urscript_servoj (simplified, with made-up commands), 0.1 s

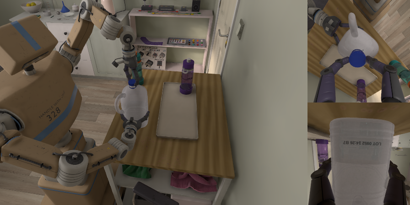R joints 79 10 -109 72 6 29 -16, 415 142 85, -10 97 -21, -100 -10 0, 126, tips 0 -69 147, 0 76 145. L joints 150 9 -130 87 -67 57 116, 405 181 267, 0 0 -100, -73 69 0, 35, tips 0 23 145, 0 -29 146. Torso joints 393. Base. Camera 659 -613 847, -14 74 -66, 99 16 -3
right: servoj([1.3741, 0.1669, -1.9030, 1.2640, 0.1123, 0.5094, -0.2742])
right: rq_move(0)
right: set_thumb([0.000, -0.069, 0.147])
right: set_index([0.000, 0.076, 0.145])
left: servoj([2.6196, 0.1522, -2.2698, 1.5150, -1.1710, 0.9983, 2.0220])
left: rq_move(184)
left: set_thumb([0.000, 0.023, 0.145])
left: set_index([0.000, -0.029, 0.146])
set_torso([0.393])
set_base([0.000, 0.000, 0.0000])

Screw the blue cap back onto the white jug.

right: servoj([1.3754, 0.1672, -1.9034, 1.2643, 0.1118, 0.5096, -0.2758])
right: rq_move(25)
right: set_thumb([0.000, -0.036, 0.150])
right: set_index([0.000, 0.028, 0.152])
left: servoj([2.6329, 0.1358, -2.3101, 1.5089, -1.1261, 1.0210, 1.5351])
left: rq_move(214)
left: set_thumb([0.000, -0.009, 0.130])
left: set_index([0.000, 0.018, 0.122])
set_base([0.000, 0.000, 0.0002])
